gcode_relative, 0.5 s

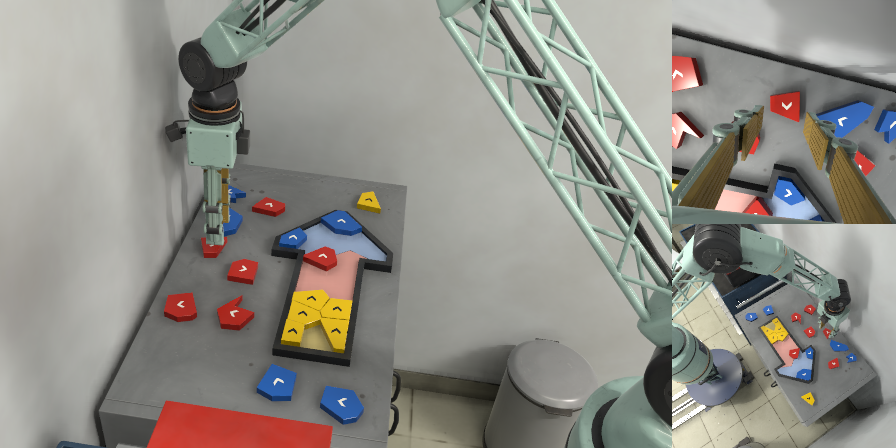R 783 -401 72, 0 0 -100, 12 -99 0, 61. Base. Camera 469 628 886, 6 -80 -60, -99 -14 8

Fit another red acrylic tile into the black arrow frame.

G91 G1 X17.3 Y3.6 Z-9.9 A0.1 B-0.2 C6.4 S61.3
